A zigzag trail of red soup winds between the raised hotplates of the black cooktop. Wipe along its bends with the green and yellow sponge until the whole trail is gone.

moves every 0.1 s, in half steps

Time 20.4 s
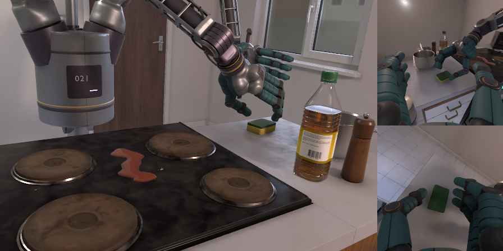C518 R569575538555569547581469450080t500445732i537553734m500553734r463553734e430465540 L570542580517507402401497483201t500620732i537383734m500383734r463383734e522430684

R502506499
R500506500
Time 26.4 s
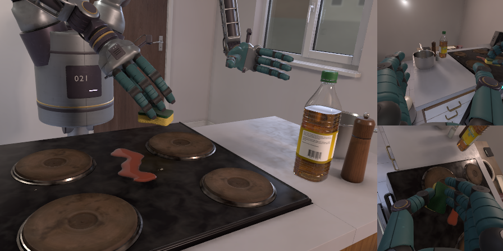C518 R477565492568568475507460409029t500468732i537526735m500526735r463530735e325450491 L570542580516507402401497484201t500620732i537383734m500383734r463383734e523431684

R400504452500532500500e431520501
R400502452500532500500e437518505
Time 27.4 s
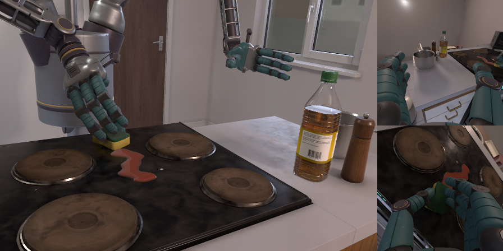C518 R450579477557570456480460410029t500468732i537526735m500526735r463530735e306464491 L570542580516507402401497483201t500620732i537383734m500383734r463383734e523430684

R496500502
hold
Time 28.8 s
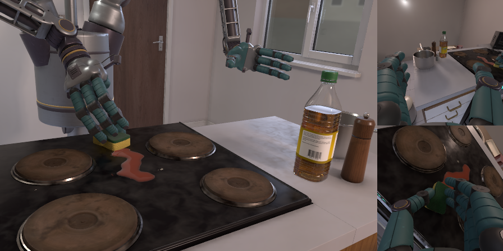C518 R451580477556571456480460410029t500468732i537526735m500526735r463530735e307465490 L570542580517507402401497483201t500620732i537383734m500383734r463383734e523431684

R516510487
R524510481
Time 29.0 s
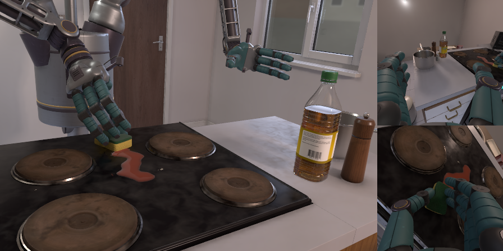C518 R453581476555571456480460410029t500468732i537526735m500526735r463531735e309465490 L570542580517507402401497483201t500620732i537383734m500383734r463383734e523430684

R532504475t500501500
R542500468501500497500
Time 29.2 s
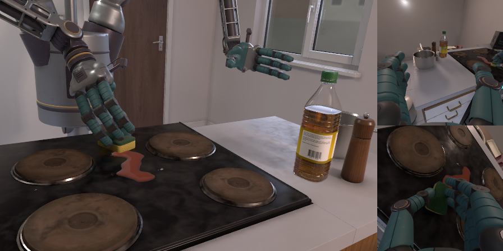C518 R456582473556571457480460410029t500468732i537526735m500526735r463531735e313465489 L570542580517507402401497483201t500620732i537383734m500383734r463383734e523430684

R550500461
R550500457499500498500
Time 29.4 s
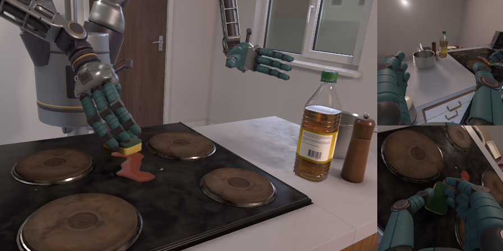C518 R462582469556571457480461410030t500468732i537526735m500526735r463531735e317465489 L570542580517507402401497483201t500620732i537383734m500383734r463383734e523430684

R546500454
R536500448498500496500
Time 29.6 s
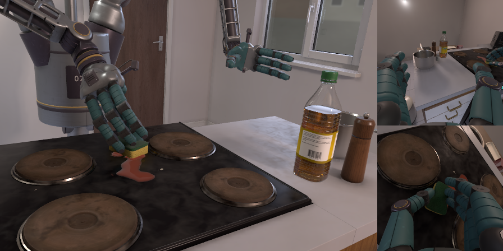C518 R466582464556571456480460410030t500468732i537526735m500526735r463531735e321464489 L570542580517507402401497483201t500620732i537383734m500383734r463383734e523430684

R527500442
R514500435
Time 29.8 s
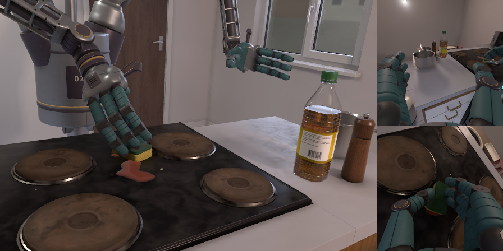C518 R469582459556570456480460410030t500468732i537526735m500526735r463531735e324464488 L570542580517507402401497483201t500620732i537383734m500383734r463383734e523430684

R507498429
R500500426498500496500
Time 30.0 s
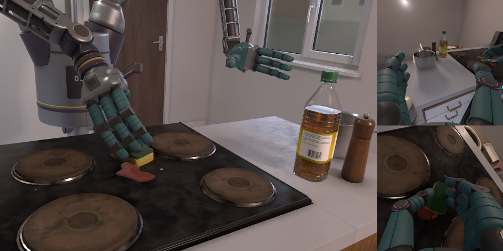C518 R470581452557570456480461410030t500468732i537526735m500526735r463530735e325463488 L570542580517507402401497483201t500620732i537383734m500383734r463383734e523430684

R497500423
R499502427
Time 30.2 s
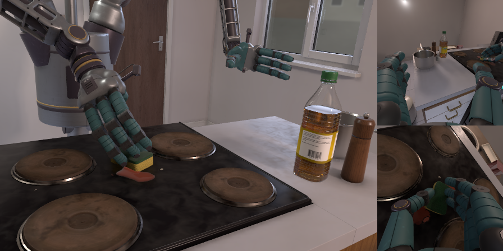C518 R470582445557569456480460411030t500468732i537526735m500526735r463530735e326462489 L570542580517507402401497483201t500620732i537383734m500383734r463383734e523430684

R510498432
R539500449
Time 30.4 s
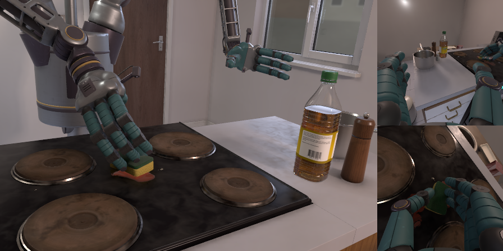C518 R472582438558569456480460410030t500468732i537526735m500526735r463531735e328461489 L570542580517507402401497483201t500620732i537383734m500383734r463383734e522430684

R563500461496502497500
R562500462
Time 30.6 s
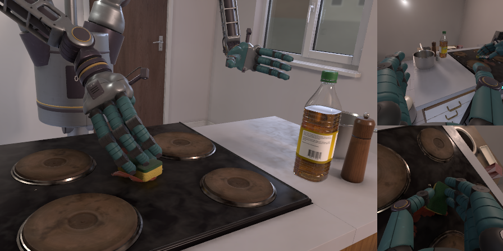C518 R479582435558568456479460411030t500468732i537526735m500526735r463531735e334461489 L570542580517507402401497483201t500620732i537383734m500383734r463383734e522430684

R537500454 L498496501
R501498457
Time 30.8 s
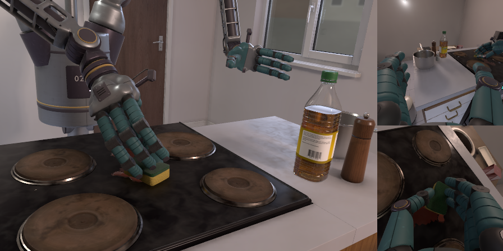C518 R482581430558568455479460411030t500468732i537526735m500526735r463531735e339461489 L570542580517507402401497483201t500620732i537383734m500383734r463383734e523430683

R473498473
R459500503 L496496500
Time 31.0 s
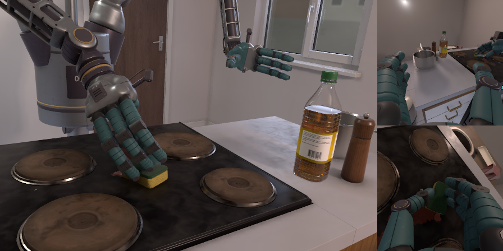C518 R479581428558568455479459411030t500468732i537526735m500526735r463531735e339460489 L570542580517507402401497483201t500620732i537383734m500383734r463383734e522430684

R459502530 L496496500
R449504541500500500500
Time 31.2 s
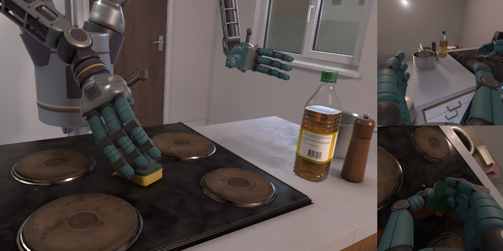C518 R476581431558568455479459411030t500468732i537526735m500526735r463532736e335461489 L570542580516507402401497483201t500620732i537383734m500383734r463383734e523430684

R435504535
R448504544503500501500
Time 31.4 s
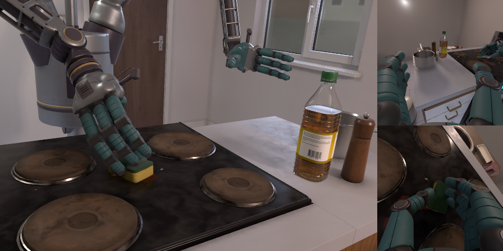C518 R470581434557568454478458412030t500468732i537526735m500526735r463532736e329460489 L570542580516507402401497483201t500620732i537383734m500383734r463383734e523431684

R477504561
R500504576
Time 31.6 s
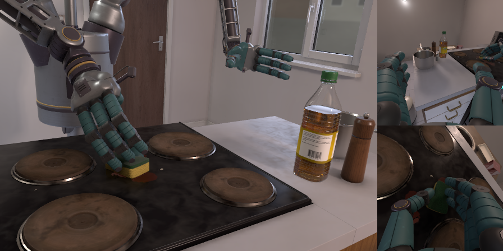C518 R468582441558568455479459411031t500468732i537526735m500527735r463532736e326460489 L570542580516507402401497483201t500620732i537383734m500383734r463383734e523431684

R507506580 L499496503
R507504580 L498496501
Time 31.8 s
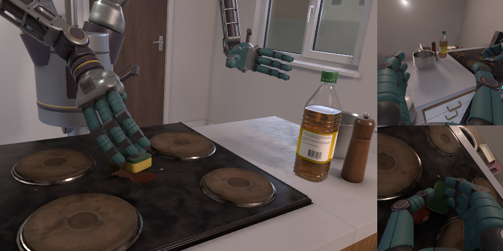C518 R469582448557568454478459411031t500468732i537526735m500527735r463532736e326461489 L570542580516507402401497483201t500620732i537383734m500383734r463383734e523431684

R500504576504500503500
R484504566
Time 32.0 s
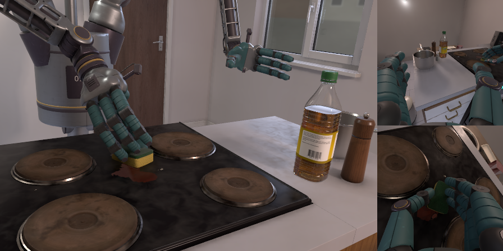C518 R470582455557569454479459411031t500468732i537526735m500527735r463533736e327461489 L570542580516507402401497483201t500620732i537383734m500383734r463383734e523431684

R465504554
R438504541
